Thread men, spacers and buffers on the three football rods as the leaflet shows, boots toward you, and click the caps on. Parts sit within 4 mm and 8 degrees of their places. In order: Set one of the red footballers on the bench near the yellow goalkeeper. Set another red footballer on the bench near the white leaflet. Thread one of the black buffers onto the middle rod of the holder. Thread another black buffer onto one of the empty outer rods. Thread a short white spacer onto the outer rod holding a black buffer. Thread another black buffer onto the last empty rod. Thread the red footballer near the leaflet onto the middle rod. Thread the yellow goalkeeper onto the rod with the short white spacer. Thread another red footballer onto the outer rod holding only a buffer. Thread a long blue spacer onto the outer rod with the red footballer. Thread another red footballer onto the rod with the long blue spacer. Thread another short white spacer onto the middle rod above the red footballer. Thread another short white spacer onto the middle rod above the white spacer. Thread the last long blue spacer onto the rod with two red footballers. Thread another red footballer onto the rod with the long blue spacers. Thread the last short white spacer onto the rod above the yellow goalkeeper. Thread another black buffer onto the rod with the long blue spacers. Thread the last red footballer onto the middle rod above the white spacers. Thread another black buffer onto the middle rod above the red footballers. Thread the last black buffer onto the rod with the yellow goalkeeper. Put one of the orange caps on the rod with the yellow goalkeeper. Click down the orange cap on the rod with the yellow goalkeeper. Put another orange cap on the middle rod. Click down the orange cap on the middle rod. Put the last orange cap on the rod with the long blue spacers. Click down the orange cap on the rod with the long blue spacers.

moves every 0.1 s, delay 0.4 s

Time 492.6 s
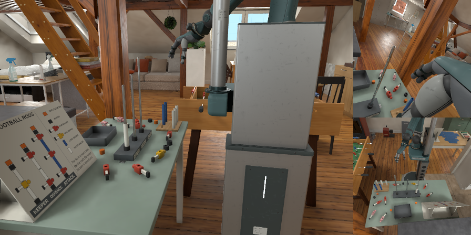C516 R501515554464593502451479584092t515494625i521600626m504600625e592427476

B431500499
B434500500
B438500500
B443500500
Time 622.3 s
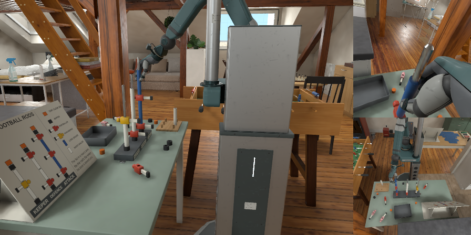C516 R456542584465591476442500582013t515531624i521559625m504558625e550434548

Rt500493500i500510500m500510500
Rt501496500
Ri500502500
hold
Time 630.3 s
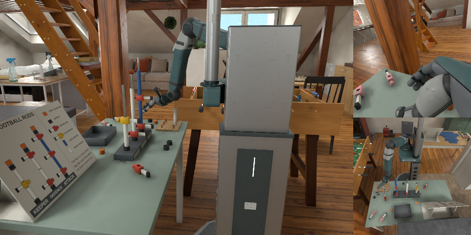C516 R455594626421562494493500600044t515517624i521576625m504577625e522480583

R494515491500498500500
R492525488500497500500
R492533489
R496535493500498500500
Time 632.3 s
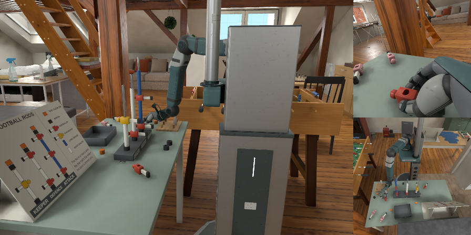C516 R452615621422562491489500599020t515529625i521564625m504563625e516500583

Rt501513497i500493498m500495499
R500498500
R500489500i500492498m500495498
R500478500
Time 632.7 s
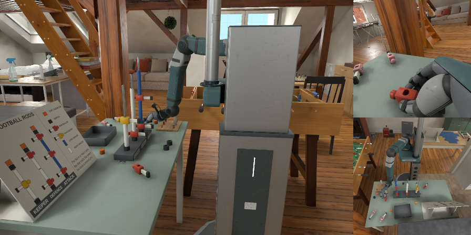C516 R452615621422562491489500599018t516530624i521563625m504563625e516500583

R501464500
R503455499
R504449499500500500500
R504447499
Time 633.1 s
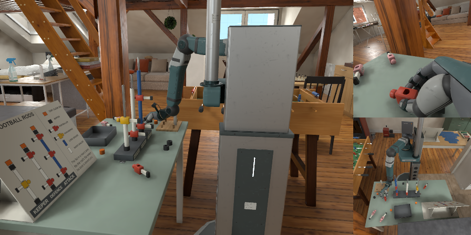C516 R452613621422562491489500599017t516531624i521563625m504563626e516496583

R504446499
R504446498
R504446498500500500500
R504446498
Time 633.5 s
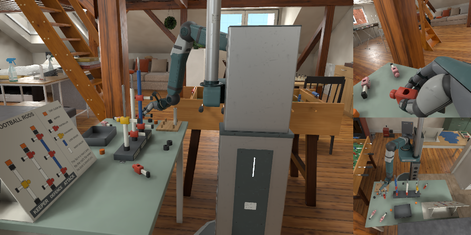C516 R453594621422562492489500599017t516531624i521563625m504563625e521477580

R504446498
R504445498
R504446499499501500500
R504446499
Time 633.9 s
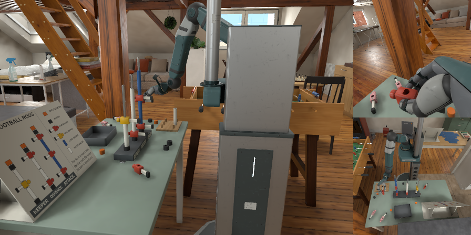C516 R455571621422562492490499599017t516531624i521563625m504563625e530458573

R503446499500500500500
R503445499
R504446498500500500500
R504446498
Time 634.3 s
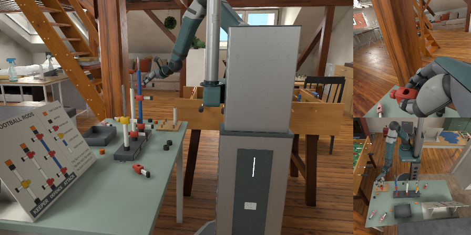C516 R457548620422562492491500600017t516531624i521563625m504563625e543443564

R504446499
R504446499
R504448499500500500500
R503453499
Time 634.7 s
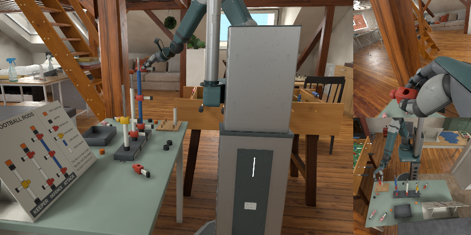C516 R458526619422562493491500600017t516531624i521563625m504563625e556434554

R502462499
R502472499
R501485500
hold
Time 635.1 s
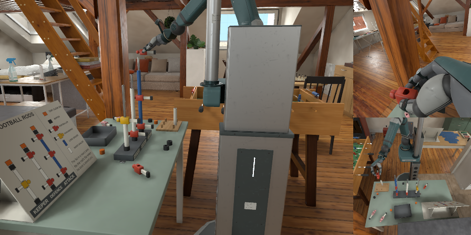C516 R460503619422562493491500600017t516531624i521563625m504563625e566429546

hold
hold
B499500500
B491500500
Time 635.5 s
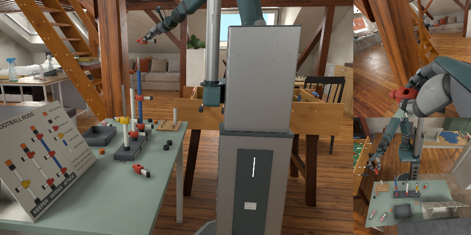C516 R461494619422562493491500600017t516531624i521563625m504563625e569428543

B477500499
B462500497
B450500495
B444500494
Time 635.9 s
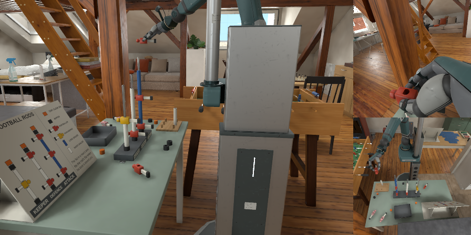C516 R461494619422562493491500600017t516531624i521563625m504563625e569428542

B444500494
B449500495
B460500496
B475500497
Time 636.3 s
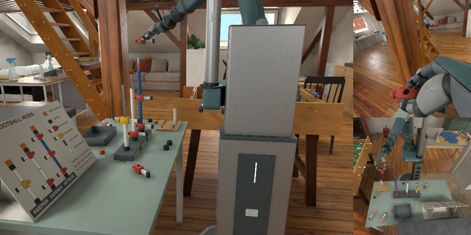C516 R459494603422562494492500600017t516531624i521563625m504563625e566428524

B490500499
hold
hold
hold
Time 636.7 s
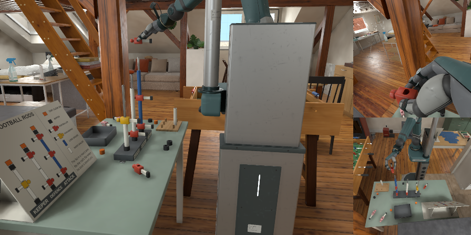C516 R457494584422562495494500600017t516531624i521563625m504563625e564428507

hold
Rt501511497m500494498
hold
hold
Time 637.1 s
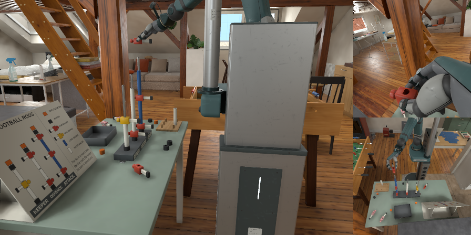C516 R457494585422562495494500600017t516531624i521563625m504563625e564428506

R500508499
R500516499
R500523499
R500524499
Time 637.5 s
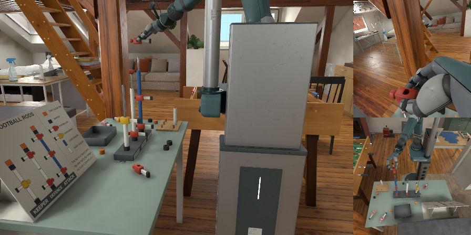C516 R457494584422562495493500600017t516530624i521563625m504562625e564428506

R500520500
R500515500
R501508500
hold
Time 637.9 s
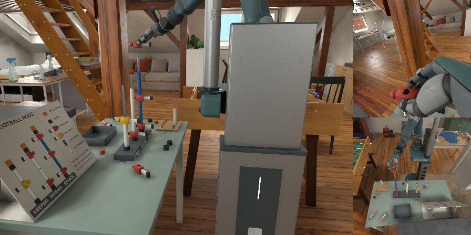C516 R457502584422562495493500600017t516530624i521563625m504562625e561429509

hold
hold
hold
hold
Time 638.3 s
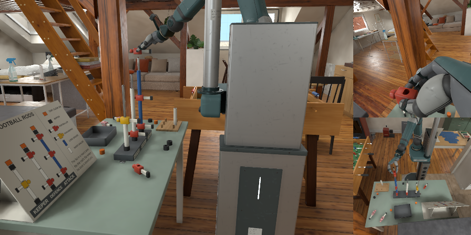C516 R457506584421562495493500600017t516530624i521563625m504562625e559429510

R500500500
R500502500
R500505500
R500506500
R500505500
R501504500
R501504500
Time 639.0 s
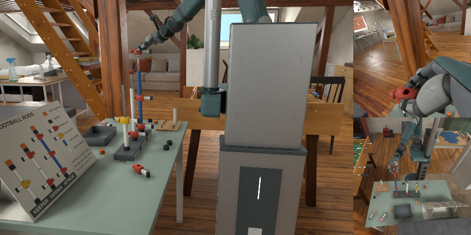C516 R457507584422562495493500600017t516530624i521563625m504562625e559429510

R500505500
R500505500
R500505500
R501505500
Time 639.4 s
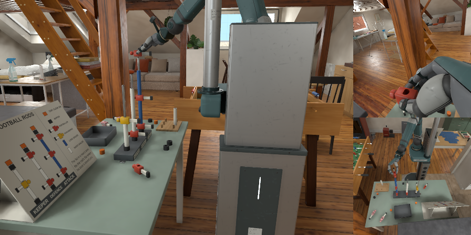C516 R457509584422562495493500600017t516530624i521563625m504562625e558430511

R501505500
R500504501
hold
hold
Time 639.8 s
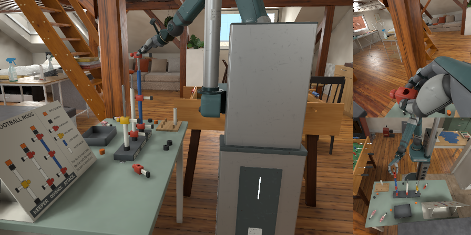C516 R457511584422562495493500600017t516530624i521563625m504562625e557430512

hold
hold
hold
hold
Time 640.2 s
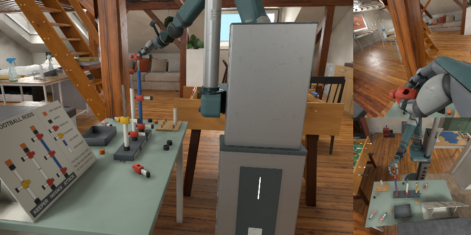C516 R457512584422562495493500600017t516530624i521563625m504562625e557431512

R501499500
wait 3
R501508500
R501517500
R500524500t499511497i499492497m501494497
R501526500
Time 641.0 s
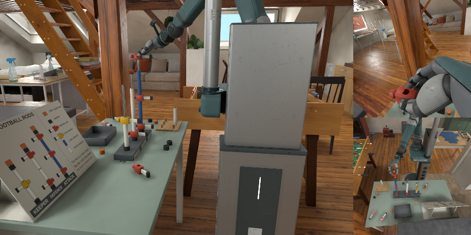C516 R457512584422562495493500600017t516530624i521563625m504562625e557430512

R501522500
R501516500
R501508499
Rt499509498i500495499m500497499
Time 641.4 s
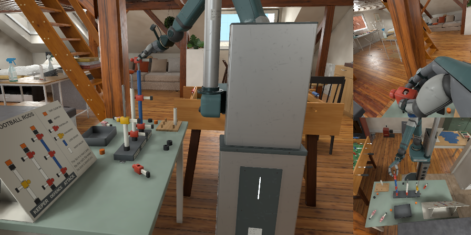C516 R457520584422562495493500600017t516530624i521563625m505561625e553432516

Rt500503499i500498499m500499499
Rt500499500i500501500m500501500
Rt500497500i500503500m500503500
Rt500495500i500505500m500505500
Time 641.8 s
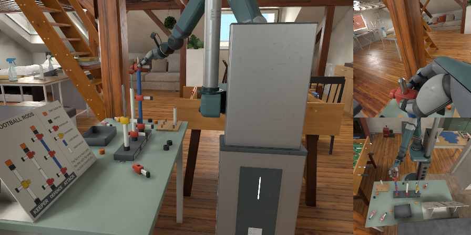C516 R457525584422562495493500600017t516530624i521562625m505561625e550434518

Rt499492500i500509500m500510500
Rt499494500i500506500m499508500
hold
hold
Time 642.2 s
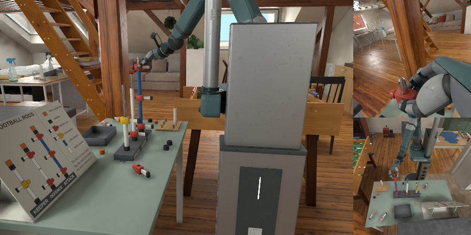C516 R457525584422562495493500600022t516527625i521565625m505564625e551434517

hold
hold
hold
R511501500500501500500
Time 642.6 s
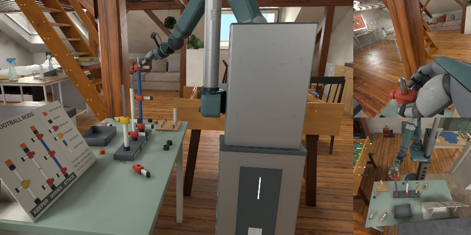C516 R457525584422562495493500600036t515521625i521572625m504573625e551434517

R522501499500503500500
R527501498500503500500
R524501498500503500500t500507500i500496501m500495501
R514501498i500490501m500489501
R504501497m500490500
Rt500505500
